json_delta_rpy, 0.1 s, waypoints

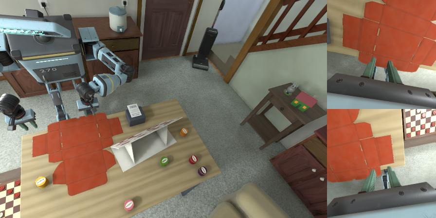R 484 -194 168, 1 6 -100, -3 -100 -6, 33. L 497 115 164, -1 -6 -100, -3 -100 6, 33. Base. Camera 1197 115 1075, -49 40 -78, 44 88 17

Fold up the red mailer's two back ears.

{"right": {"position": {"x": 23.6, "y": 106.7, "z": -76.0}, "rotation": {"roll": 4.6, "pitch": -0.2, "yaw": -1.8}, "grip": 0.18}, "left": {"position": {"x": 16.3, "y": -16.7, "z": -73.5}, "rotation": {"roll": -4.5, "pitch": 0.1, "yaw": -1.3}, "grip": 0.18}, "base": {"forward": 0.0, "left": 0.4, "turn_left": 0.0}}
